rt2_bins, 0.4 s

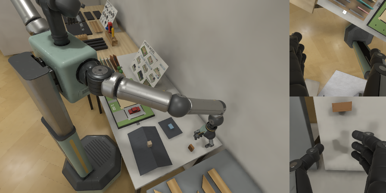R 452 -705 56, -2 -3 -100, 31 95 -4, 55, tips 0 -37 145, 23 35 147, 0 35 146, -23 35 147. L 371 422 425, -1 0 -100, 0 -100 0, 126, tips 0 76 145, 23 -74 147, 0 -74 147, -23 -74 147. Base. Camera -212 -720 995, 54 42 -73, 67 -74 7

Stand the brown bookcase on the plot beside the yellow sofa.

0 123 131 132 128 127 128 143 128 128 128 128 128 128 128 128 128 128 128 128 121 131 129 128 127 128 0 128 128 128 128 128 128 128 128 128 128 128 128 77 148 131
